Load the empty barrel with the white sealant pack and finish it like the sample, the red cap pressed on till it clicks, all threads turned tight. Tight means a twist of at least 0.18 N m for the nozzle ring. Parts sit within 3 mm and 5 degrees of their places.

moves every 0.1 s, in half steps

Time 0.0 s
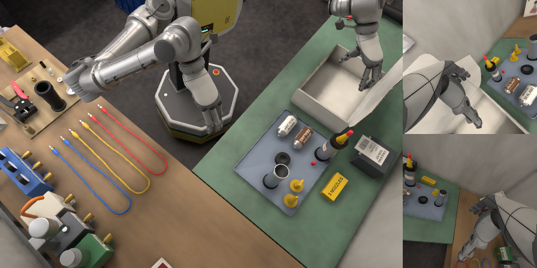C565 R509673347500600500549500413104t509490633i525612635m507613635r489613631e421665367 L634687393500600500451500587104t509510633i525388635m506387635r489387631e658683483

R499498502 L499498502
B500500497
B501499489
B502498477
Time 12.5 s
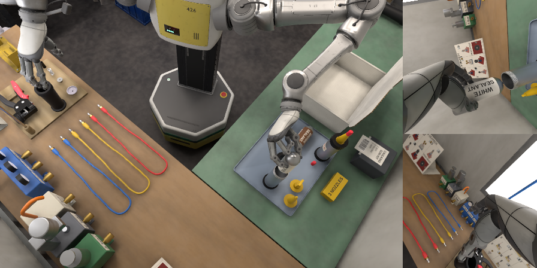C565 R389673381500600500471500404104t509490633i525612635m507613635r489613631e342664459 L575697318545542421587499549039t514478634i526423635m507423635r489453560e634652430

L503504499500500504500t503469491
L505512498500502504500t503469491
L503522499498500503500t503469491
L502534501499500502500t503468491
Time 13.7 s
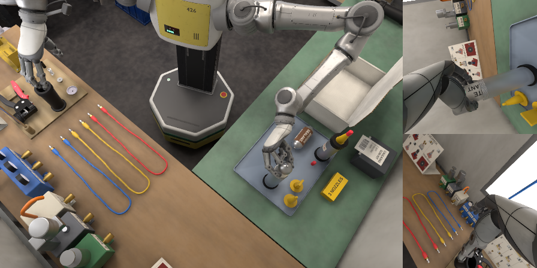C565 R389673381500600500471500404104t509490633i525612635m507613635r489613631e342664459 L575718317543543421587502549039t514478634i526423635m507423635r489453560e633656422

Lt503468491
L501498503t503468490
Lt503468490
Lt503472492i498514497m499514495
L499496502t501487498i499506499m499506498
L499494502t500501500i500499500m500500501
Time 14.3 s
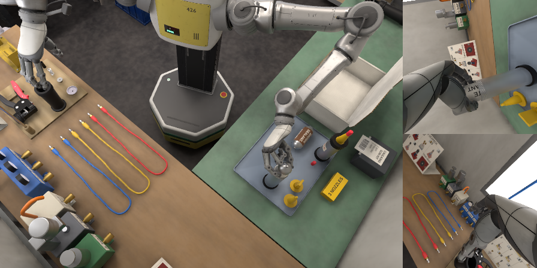C565 R389673381500600500471500404104t509490633i525612635m507613635r489613631e342664459 L576719317543543421587502549039t514478634i526423635m507423635r489453560e633656422

Lm500499500
L498494503i500499500
L498494503t500500499m500499499
L501494503t500502500i500498500m500497500r500501503
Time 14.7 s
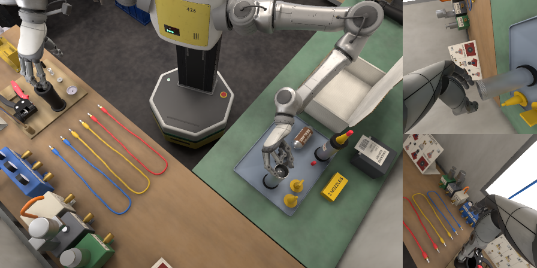C565 R389673381500600500471500404104t509490633i525612635m507613635r489613631e342664459 L575718317543543421587502549042t514479634i526421635m507422635r489453560e633656422

L503482499502500501500t499504500i500495500m500494500r500501505
L504464497503500502500r500501506
L514464487515504506500i499498500r500501506
L529476473529506509500t500500501r500502505
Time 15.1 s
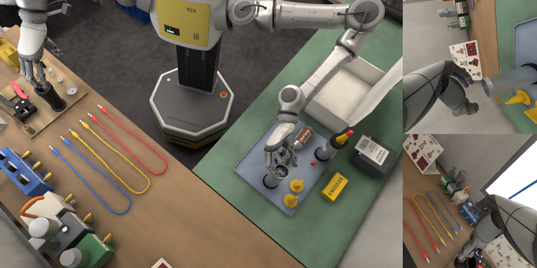C565 R389673381500600500471500404104t509490633i525612635m507613635r489613631e342664459 L577713316542548422588502548051t513483634i526416636m507416636r489455567e633654425

L533490466534508512500r500502504
L526502471532508513500t500499500
L520506477528506511500
L521506479528504511500
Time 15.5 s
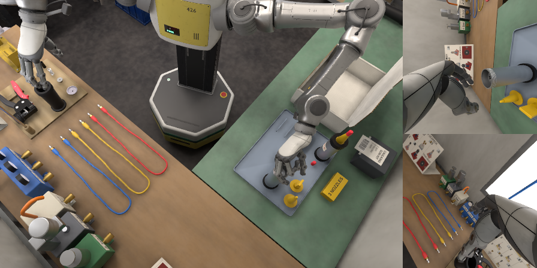C565 R389673381500600500471500404104t509490633i525612635m507613635r489613631e342664459 L582714310532568434590499543050t513482634i525417635m507416635r489457571e633653425

L521508479529504509500
L521512479531506510500
L518516480531508510500
L519518478534508512500
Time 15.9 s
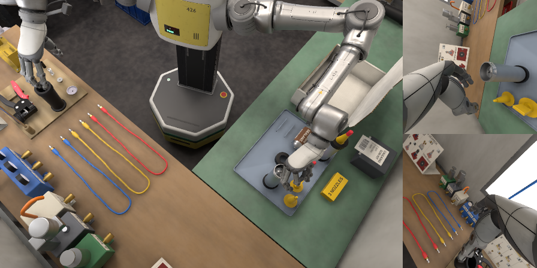C565 R389673381500600500471500404104t509490633i525612635m507613635r489613631e342664459 L586717306525581446592498539050t513482634i525417635m507416635r489457571e631654418

L525526472544508515500
L527534467554510519500
L523544467557514521500e435530379
L517552473556514520500
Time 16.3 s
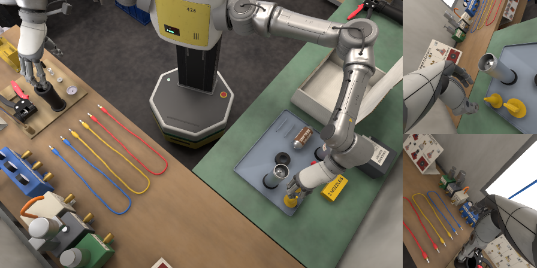C565 R389673381500600500471500404104t509490633i525612635m507613635r489613631e342664459 L591725300508597478595498530050t513482634i525417636m507416635r489457571e622658400

L509552484542508514500
L506554497527504508500
L503534502512502502500
L503512504
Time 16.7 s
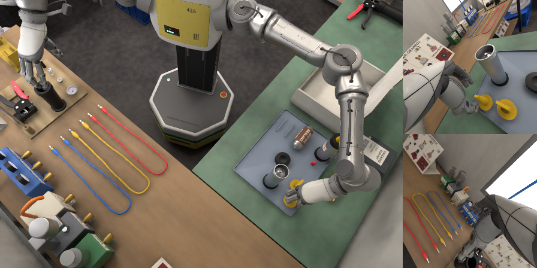C565 R389673381500600500471500404104t509490633i525612635m507613635r489613631e342664459 L592735298499600499597501525050t513482634i525417636m507416635r489457571e613666386

hold
hold
L499530502t500499500i500502500m500502500
L500560500503500499500t501495500i500505500m500505500
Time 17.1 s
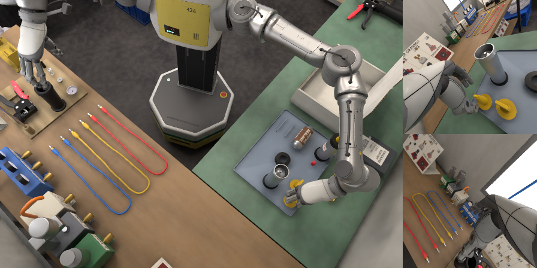C565 R389673381500600500471500404104t509490633i525612635m507613635r489613631e342664459 L592738298500600499597500525049t513482634i525417636m507416635r489457571e613667385

L500570500i500505500m500505500
L499560502t501496500i500505500m500505500
L500546504t501497500i500505500m500505500e489520487
L498534503t501497500i500505500m500505500
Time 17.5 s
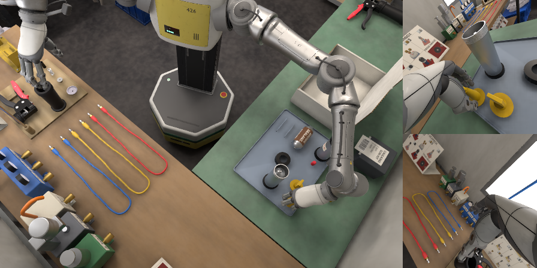C565 R389673381500600500471500404104t509490633i525612635m507613635r489613631e342664459 L593750298500600501597500525038t514477634i525423636m507422635r489457571e611673382

L499516502t501497500i500505500m500505500
Lt501497500i500505500m500505500
Lt501496500i500505500m500505500
Li500505500m500506500
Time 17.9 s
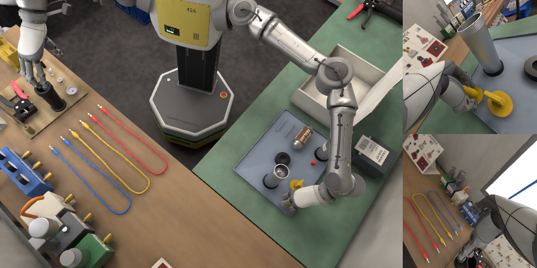C565 R389673381500600500471500404104t509490633i525612635m507613635r489613631e342664459 L593754298500600501597500525028t515473634i525430636m507429636r489457571e610674382

Lt501496500i500505500m500506500
Li500506500m500506500
Lt500501500i500506499m500500499
Lt500496499i500502499m500503498
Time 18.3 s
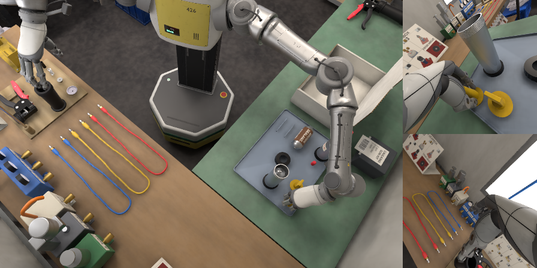C565 R389673381500600500471500404104t509490633i525612635m507613635r489613631e342664459 L592754298500600501597500525021t515471634i526435636m507434636r489457571e610674382

Lt501489498i499502499m499505498r500500498
Lt501487497i499502499r500500497
Lt501489497i499504498r500500497
Lt501489497i499506498m500506497r500500497
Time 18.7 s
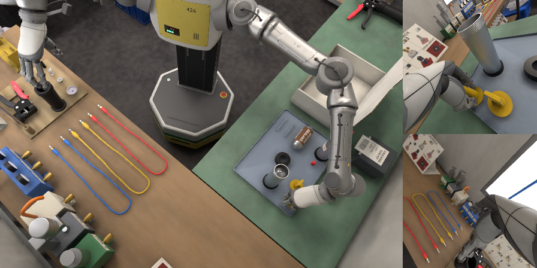C565 R389673381500600500471500404104t509490633i525612635m507613635r489613631e342664459 L593754298500600501597500525019t515470634i525435635m506434636r489457568e610674382

Lt501490497m500507497r500500497
Lt501489498r500500497
Lt501488498r500499497
Lt501488498r500499497
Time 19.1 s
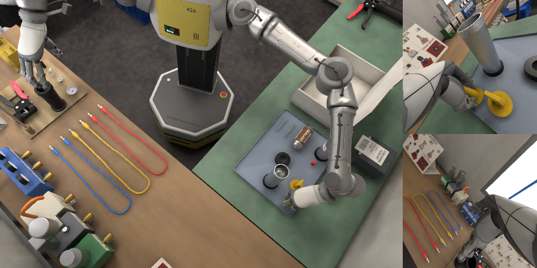C565 R389673381500600500471500404104t509490633i525612635m507613635r489613631e342664459 L593754298500600501597500525019t515470634i525436635m507435635r489457565e610674382

Lt501487497r500499497
L499492502t501487497
L499468502500498500500t501487496r500499498
L498440503498494499500t501487496
